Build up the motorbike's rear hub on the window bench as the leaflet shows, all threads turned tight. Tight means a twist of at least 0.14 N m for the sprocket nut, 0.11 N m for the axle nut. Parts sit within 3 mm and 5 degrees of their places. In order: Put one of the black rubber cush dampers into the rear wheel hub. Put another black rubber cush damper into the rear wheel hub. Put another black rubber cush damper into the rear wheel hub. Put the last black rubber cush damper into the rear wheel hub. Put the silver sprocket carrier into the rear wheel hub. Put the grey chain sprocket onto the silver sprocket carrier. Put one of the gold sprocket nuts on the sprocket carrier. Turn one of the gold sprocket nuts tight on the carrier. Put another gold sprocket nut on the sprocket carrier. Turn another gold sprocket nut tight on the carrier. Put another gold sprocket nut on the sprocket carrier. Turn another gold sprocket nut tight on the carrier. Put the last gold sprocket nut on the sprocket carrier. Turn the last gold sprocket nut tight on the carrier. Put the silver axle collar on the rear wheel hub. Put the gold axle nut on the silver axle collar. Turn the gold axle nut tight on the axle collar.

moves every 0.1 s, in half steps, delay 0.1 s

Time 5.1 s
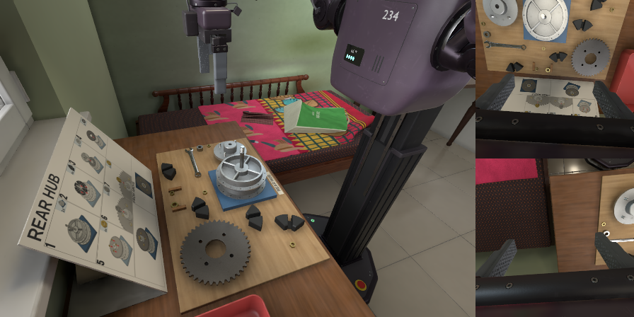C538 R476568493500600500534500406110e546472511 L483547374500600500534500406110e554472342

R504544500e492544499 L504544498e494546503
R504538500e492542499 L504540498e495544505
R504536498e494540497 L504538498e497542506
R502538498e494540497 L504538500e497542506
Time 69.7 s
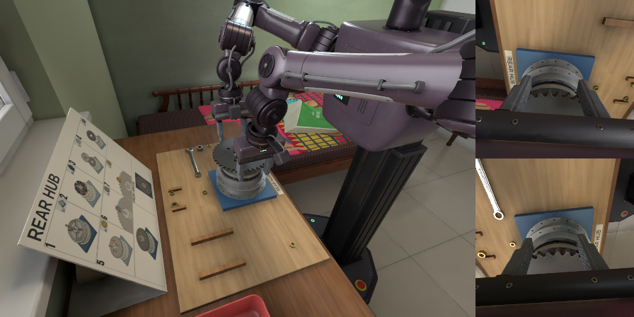C538 R495606411506598483595500531060e506524494 L508606370496599516406502466064e559519304

R511502474e495500489 L493502525
R511502474e493508491 L493502525
R509502475e495506491 L493502527
R509502475 L493500527
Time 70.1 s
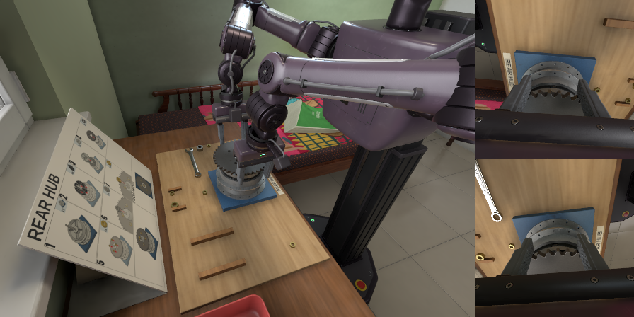C538 R495609410505598483595500531060e505524493 L508608370495599516406501467064e558520304

R511500474 L493500527
R511502474 L493500527
R511502474 L493502527
R509502475 L493502527
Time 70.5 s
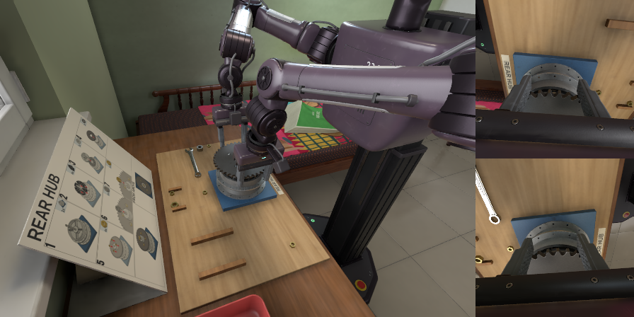C538 R495611410506598483595500531060e505525493 L508611370495599516406501466064e557521304

R511502474 L493500527
R511502474 L493500527
R511502474 L493502527
R511502474 L493502527
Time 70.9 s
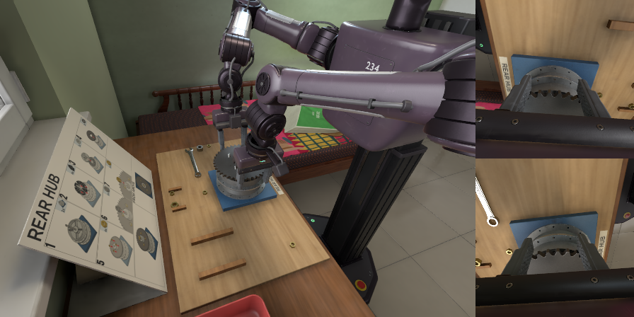C538 R495613410505598483595500531060e504526493 L508613370495599516406501466064e557522304

R502500500500500500500 L502500500500500500500
hold
R502498498
hold
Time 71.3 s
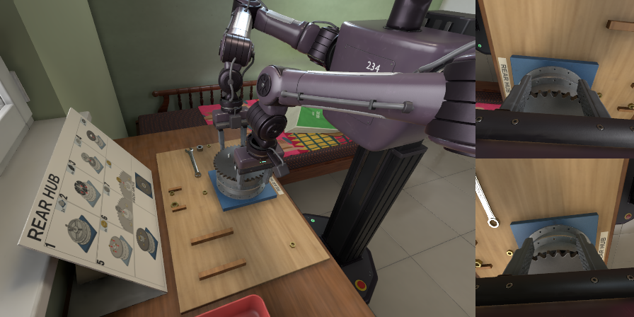C538 R495613411505599484595500531058e504526492 L508613370494599516406500467063e557522304

hold
hold
R499496510 L505498489
R496496521 L510498481
R495498523 L511498476
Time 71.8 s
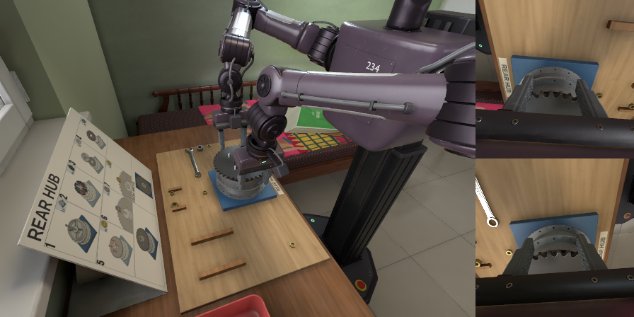C538 R494613412505598483595500531058e505527495 L508613369495599516406500466058e559522302

R496498517 L508498481
hold
R500500502 L504500498
hold
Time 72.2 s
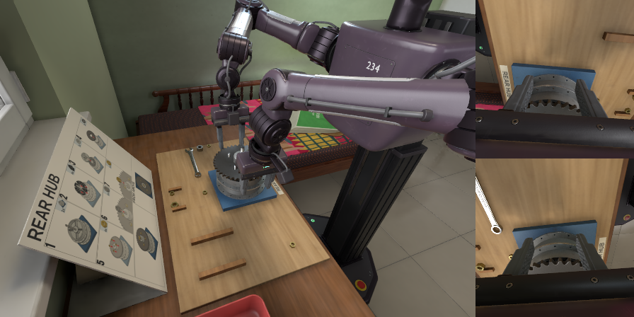C538 R493613415505598483595500531058e506527497 L509613366495599516406500466058e560523301

hold
R500476504500500500466 L507482493500502500466
R499452504500498500500 L516470482498508500500
R487436496500484496500 L536484461492528503500
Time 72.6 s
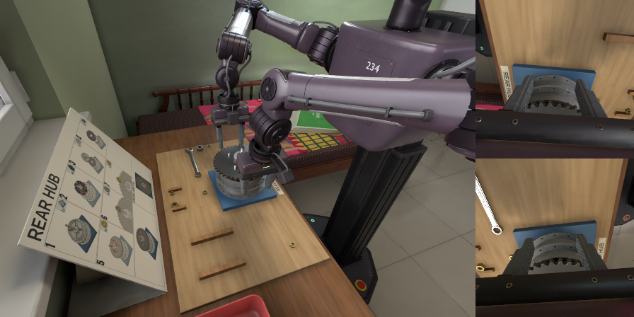C538 R492610416505598483595500531058e507526498 L510611365495599516405500468058e563521300

R471436479499468492500e495452458 L553508441488548503500
R450466452497454490500e480450418 L562528428486560504500
R435502429495444489500e464474384 L563540426486564502500
R428522420492440485500e459502362 L560542430486560500500
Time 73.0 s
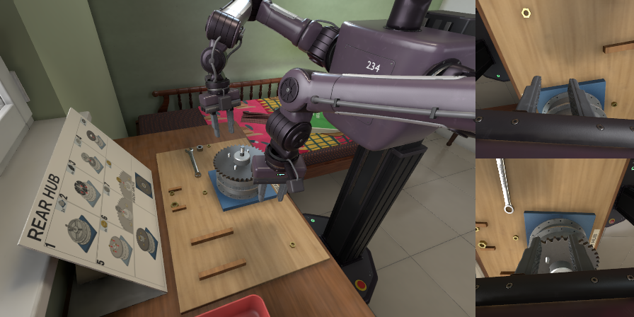C538 R484601409516597484583495556024e503518482 L522614352497600509400497505024e573521293

R430528422490440485500e467516349 L555536441488554499500
R441532431486446488500e481524349 L541526459490540499500
R452532437484452488500e499530347 L529514474492526499500
R467540448485454490500 L518508486496516499500
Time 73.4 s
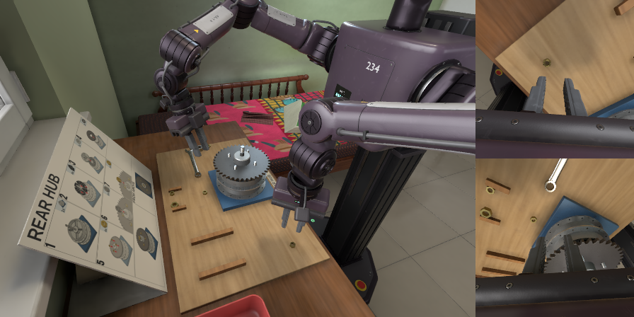C538 R469607392534593487551493586024e499522449 L532621340499600501408499540024e579522290

R491556457483456490500
R510564471487468492500
R519554490494486497500
R516532500
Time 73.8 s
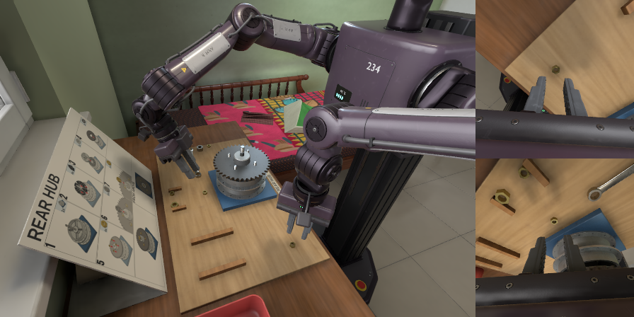C538 R468619382545589490524499597024e501531435 L533622338500600500411500545024e579522289

R509512505
hold
hold
hold
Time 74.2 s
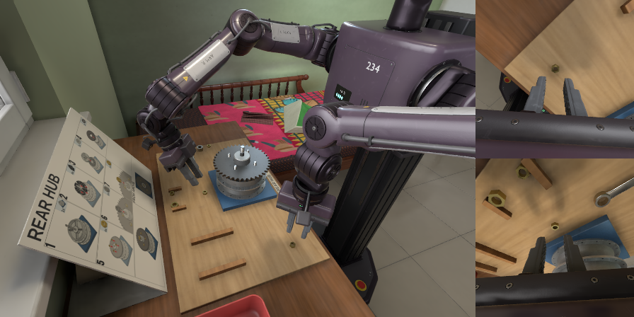C538 R469622383544589489524500597024e500532436 L533622339500600500411500545024e579522289

hold
hold
R504500503
R504500503
hold
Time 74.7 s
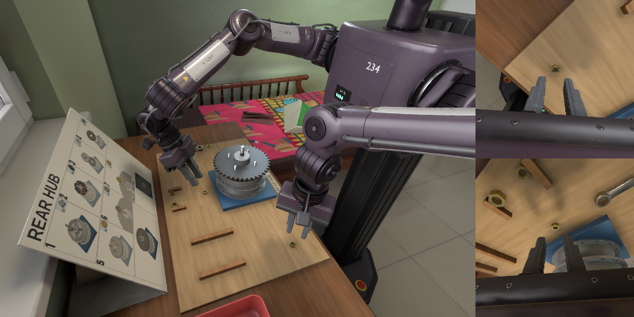C538 R469622383544589489524500597024e500532436 L533622339500600500410500545024e579522289

hold
R512518503500496500500
R520536502500494502500
R522540499
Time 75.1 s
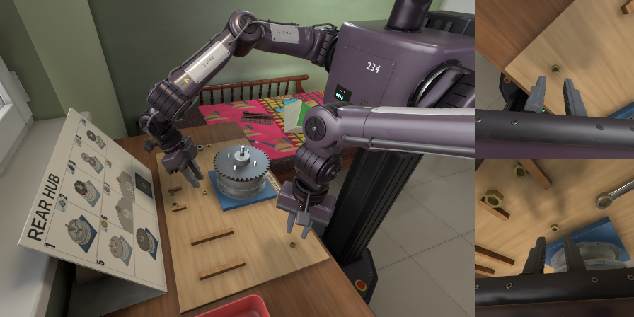C538 R471626382544589490522500598024e500534436 L533622338500600500410500545024e579522289

R518534500500498500500
R516526500
R512516501500500500482
hold
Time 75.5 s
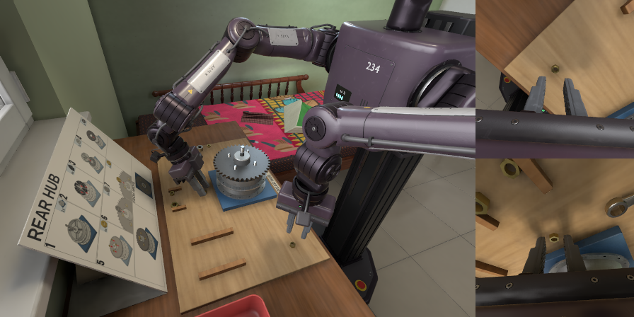C538 R474633382544589491521499598024e499537436 L533622338500600500410500545024e579522289

R504500501498500500500
hold
R502500504
hold
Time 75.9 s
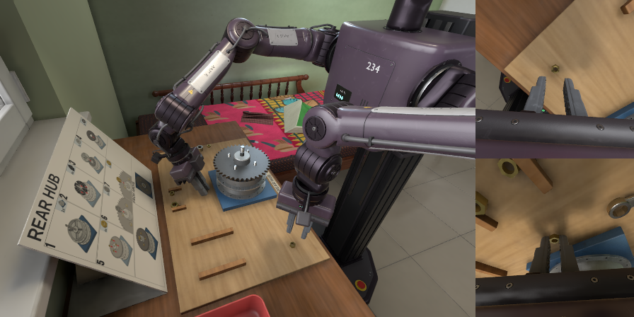C538 R474633382544589490521500598012e499537437 L533622339500600500410500545024e579522289

R502498504
R497488504
R489472505
R479446509 L502498502
R473426511
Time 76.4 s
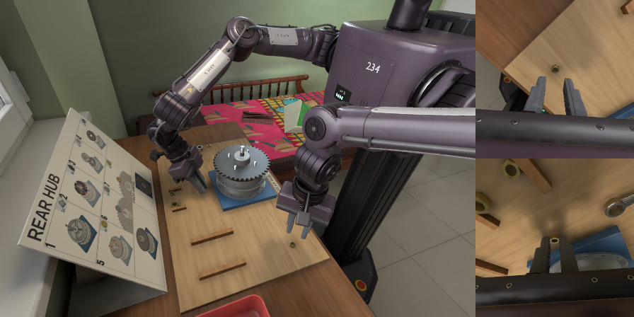C538 R472629382544589490521500598012e500534436 L533622339500600500410500545024e579522289

R480414517500506500500
R497412525500514500500
R535420536500518500500
R572432544502518498500
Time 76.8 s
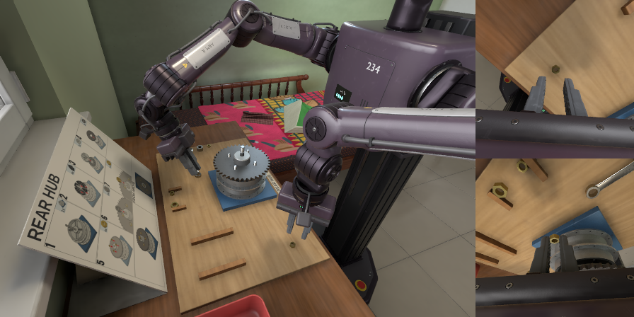C538 R469610386543589487528500596012e500522447 L533622338500600500410500545024e579522289

R592450545500518498500
R597470538500518498500
R575492523500512498500
R550510510500508498500
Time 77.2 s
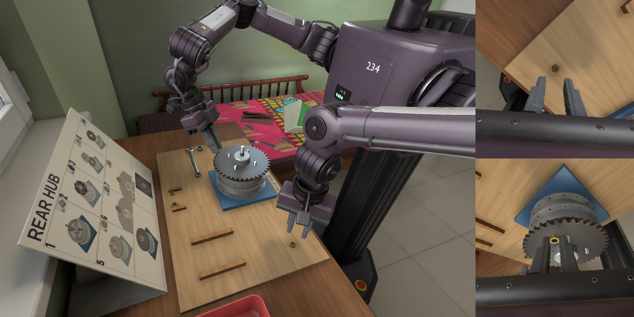C538 R488601395541589481541501591012e499522473 L533622339500600500410500545024e579522289

R526514501
hold
hold
hold
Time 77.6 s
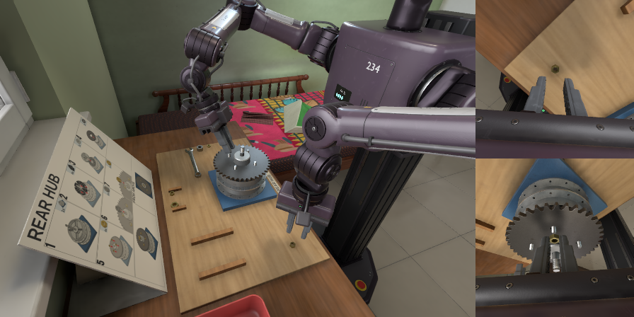C538 R492603395541589480543500590012e499523475 L533622338500600500410500545024e579522289

R504502501
R504504500502500500500
R502508500
R502510500
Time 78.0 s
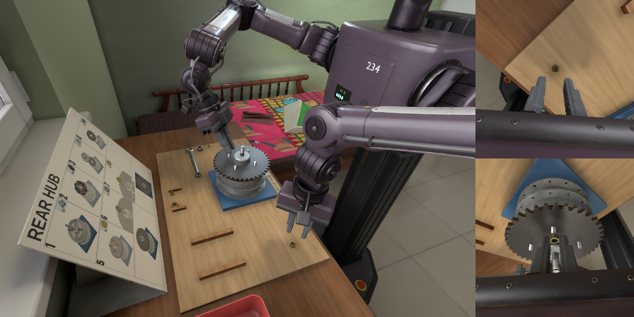C538 R493603395541589481543499590012e499524474 L533622339500600500410500545024e579522289

R502510502e500498496
R502508502
hold
R504502500
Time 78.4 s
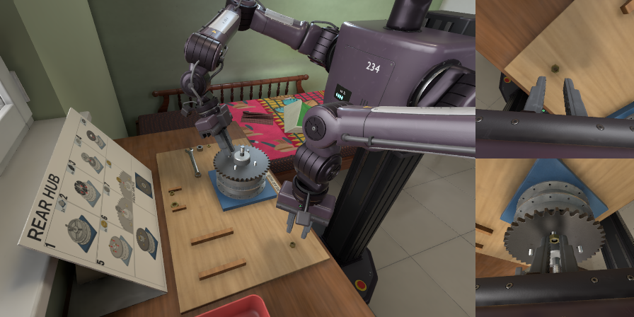C538 R492606395541589481543499590012e499524474 L533622339500600500410500545024e579522289

hold
hold
R502498500
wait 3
R502498500500500500510
R502498500500500500506
hold
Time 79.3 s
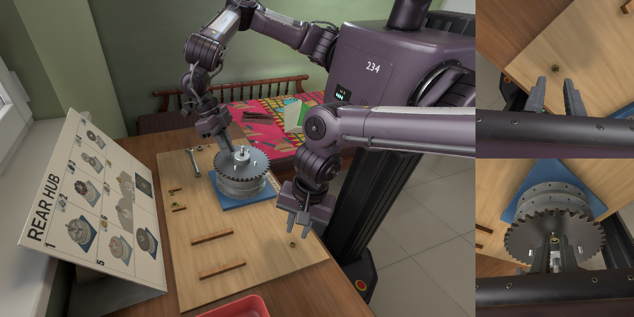C538 R492606395541589481543499590012e499524474 L533622339500600500410500545024e579522289

hold
R500502502503500510500
R499506504514500533500
R497506506522500550500
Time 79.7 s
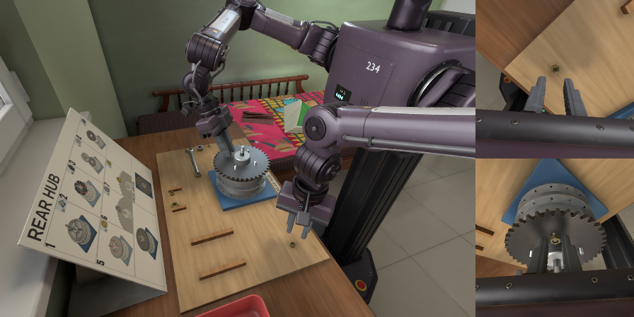C538 R492606395531594486543500590018e500522473 L533622339500600500410500545024e579522289

R495502505525500555500
R494500503520486548500
R498500500509450525500
R500500500503420508500e509476479
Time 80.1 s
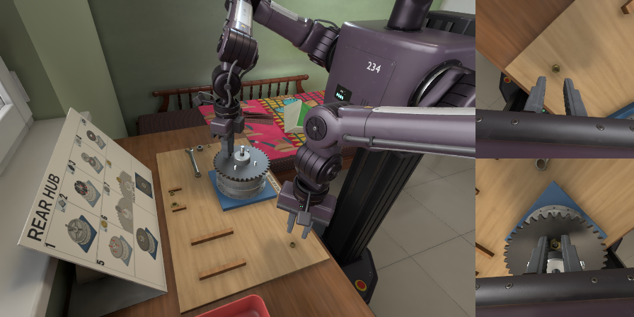C538 R491607395500600500526500597018e502514465 L533622338500600500410500545024e579522289

R500498500500412500500
R502498500500410500488
R502500498500410500500
R504498500500442500500
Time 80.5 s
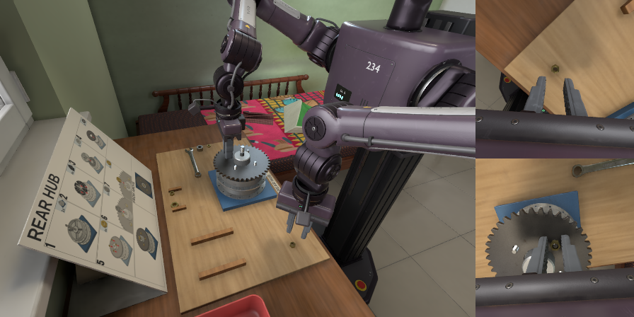C538 R491607395499600501459499591018e504510463 L533622339500600500411500545024e579522289

R502498502500520500500e500502498
R500500504498584500500
R501500506498606500500
R503500506500610500500e489522507
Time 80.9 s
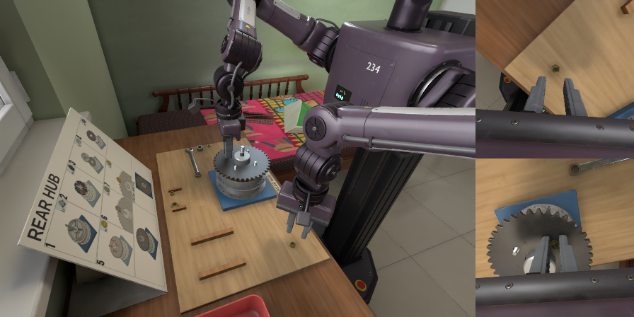C538 R491607395499600500501500600012e502513465 L533622339500600500410500545024e579522289

R503500506500610500500e492514503
R503500506500610500500e498502502
R505500505500610500500
R505500505500608500510e498506502
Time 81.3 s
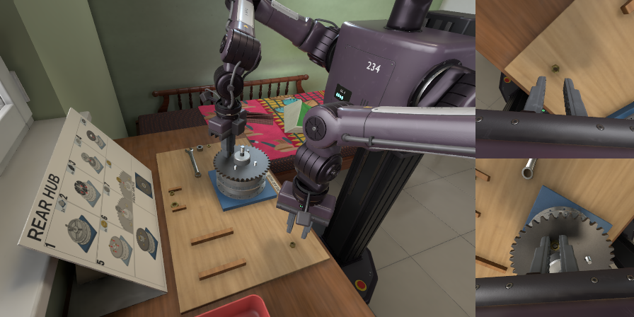C538 R491607396500600500576500565012e501515466 L533622338500600500410500545024e579522289

R507500505500608500506e503492496
R506500503500574500500e505488495
R502500502500488500500
R498498500500418500500
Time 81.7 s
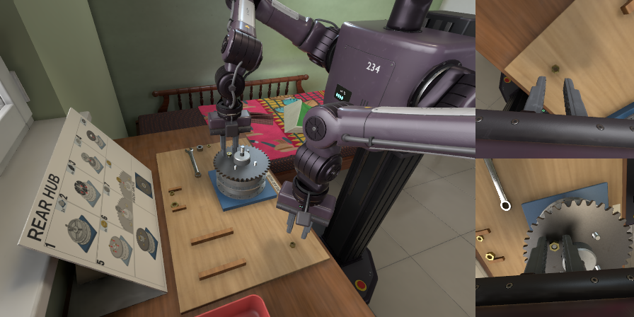C538 R492607396500600500596500529018e503513466 L533622339500600500410500545024e579522289

R498496500500394500500
R498498498500390500500
R498498498500392500500
R500498498500392500500e510478485
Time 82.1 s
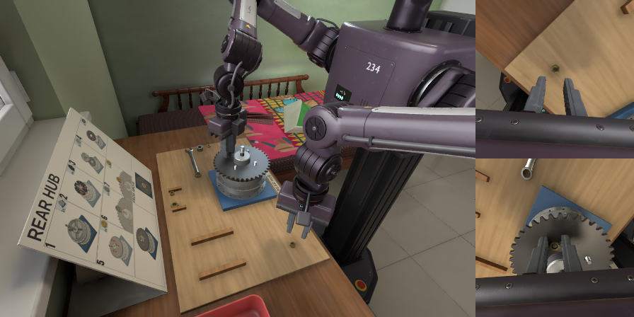C538 R491607396500600500544500590018e504509464 L533622338500600500410500545024e579522289

R502498498500392500500
R503500496500390500488
R502500498500390500500e516478482
R502498500500410500500
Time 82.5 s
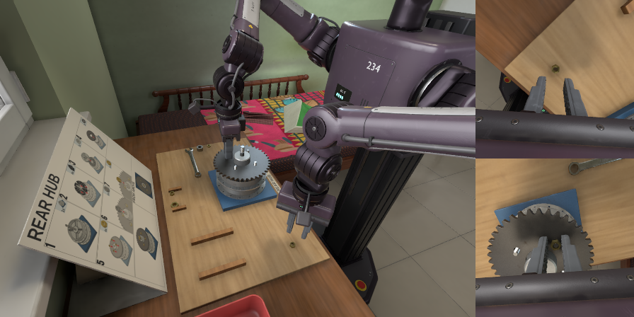C538 R491607395500600501462499592014e507504461 L533622338500600500410500545024e579522289

R502498500498452500500
R502498500
hold
R502498500500500500500
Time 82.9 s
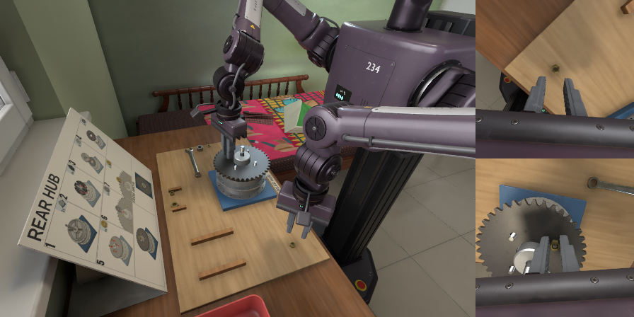C538 R491607395500600500443499582013e508503460 L533622339500600500411500545024e579522289

hold
hold
R500498502500548500500
R500498504500594500500
R501498506500608500500e485522512
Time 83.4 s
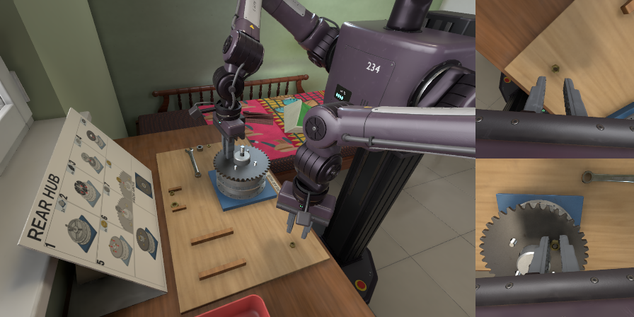C538 R491607395500600501475499597013e506505462 L533622339500600500410500545024e579522289

R503498506500608500500
R503498508500608502500
R503498508500610502500e487522510
R505498507498610500500e489520507
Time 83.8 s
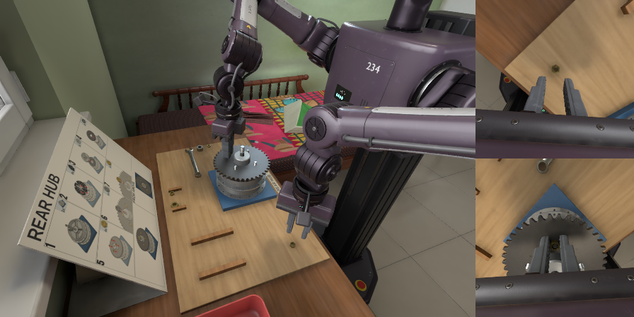C538 R491607396499600501555500583013e504510464 L533622338500600500410500545024e579522289

R505498505498608500510e489522507
R507498505500608500504
R506498503500594500500
R504498501500516500500
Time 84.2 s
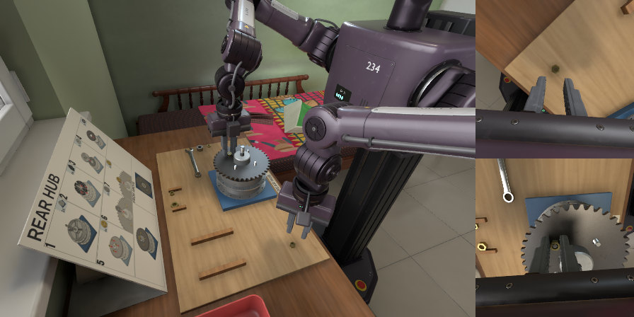C538 R492607396500600501598500519018e501515466 L533622338500600500410500545024e579522289

R500498500500434500500e507484491
R498498498500398500500
R498498498500390500500
R498500498500390500500e510478487
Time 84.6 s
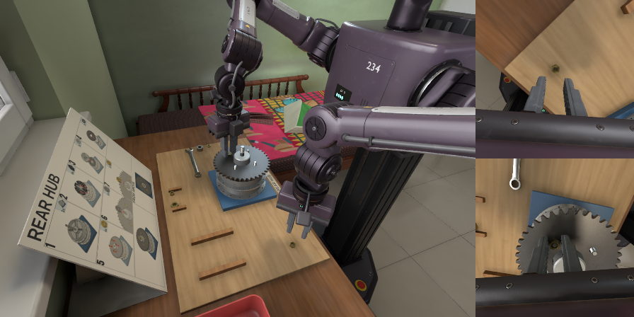C538 R491607396499600500566500575017e503511465 L533622338500600500410500545024e579522289

R500500498500390500500
R502498498500392500500
R502498498500392500489e514478482
R502498498500390500500
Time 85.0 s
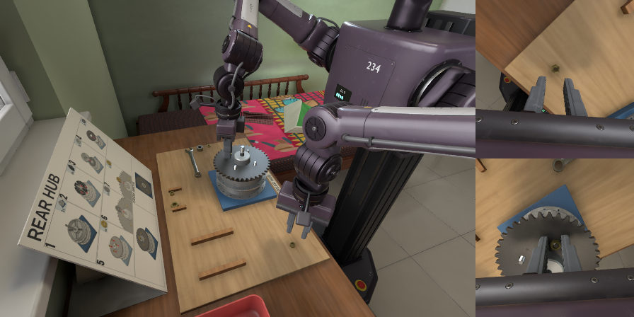C538 R491607395500600500489500599017e506506462 L533622339500600500410500545024e579522289

R502498498500406500500
R502498502500484500500
R502500504500566500500e490514503
R500500504498602500500
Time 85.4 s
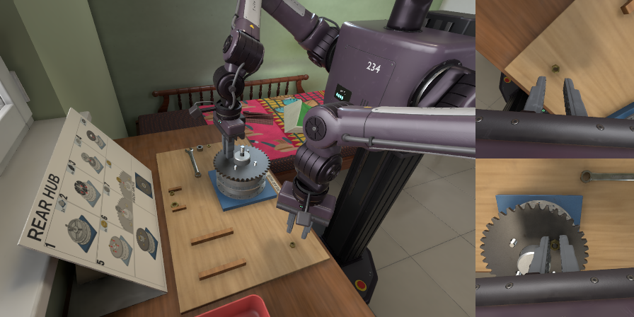C538 R491607395499600501475499597012e507505461 L533622339500600500411500545024e579522289

R501500506498610500500
R503500506500610500500e487522510
R503500506500608500500
R505500505500608500500
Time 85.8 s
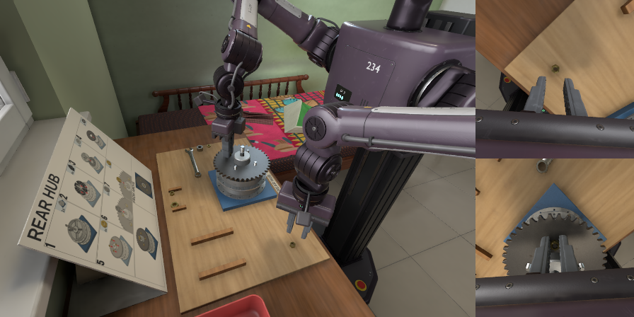C538 R491607396500600500555500584012e504510464 L533622338500600500410500545024e579522289

R505500505500610500510
R507500505500610500506e491520505
R507500505500592500500
R504500503500516500500
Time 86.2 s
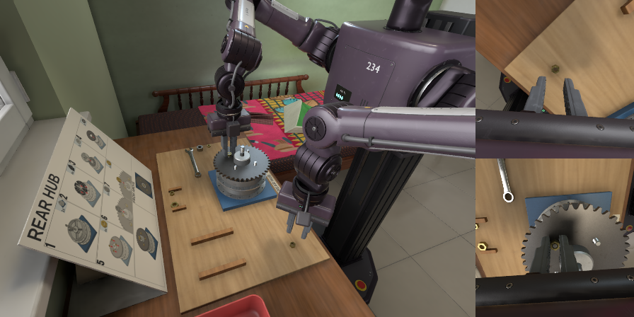C538 R492607396500600501598500520017e502514466 L533622338500600500410500545024e579522289

R500500500500434500500
R498498498500398500500e509478489
R498498498500390500500
R498498498500390500500
